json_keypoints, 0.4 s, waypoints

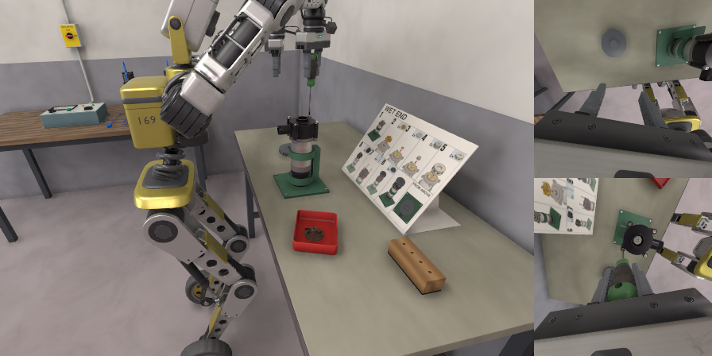R 430 81 397, 0 0 -100, -86 -50 0, 32. L 359 301 367, 0 0 -100, -31 -95 0, 58. Base. Camera 118 -868 565, 14 86 -49, 98 -17 -2
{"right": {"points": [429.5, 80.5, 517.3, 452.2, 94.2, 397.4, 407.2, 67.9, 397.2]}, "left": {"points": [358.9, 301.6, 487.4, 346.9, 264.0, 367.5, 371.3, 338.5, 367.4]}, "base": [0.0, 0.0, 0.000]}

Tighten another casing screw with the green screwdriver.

{"right": {"points": [430.3, 82.2, 525.3, 446.8, 94.5, 405.2, 412.7, 68.9, 405.5]}, "left": {"points": [359.4, 301.7, 487.6, 347.6, 264.4, 367.6, 371.8, 338.9, 367.6]}, "base": [-0.4, 0.0, 0.000]}
